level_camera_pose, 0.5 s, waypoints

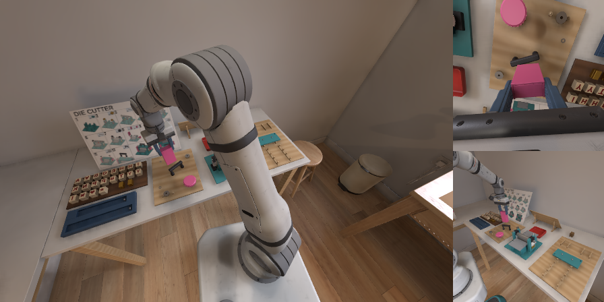R -267 496 444, 0 100 0, -78 0 -63, 47. Base. Camera 657, 0 75 66, 100 0 0
R433624361500600500422500437047 B500500500

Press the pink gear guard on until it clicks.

R450620362500600500400500491037
